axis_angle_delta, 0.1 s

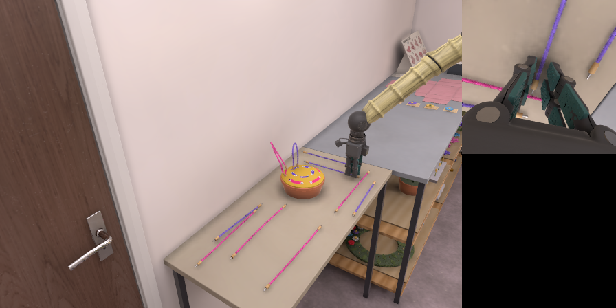R 702 -440 25, 2 0 -100, -1 -100 0, 19. Base. Camera 282 865 847, 56 -68 -48, -79 -61 -8

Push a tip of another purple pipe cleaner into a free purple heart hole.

position: 0.0 -0.1 -0.9; rotation: 0.04 -1.00 0.04 0.2
base: 0.0 0.0 0.0
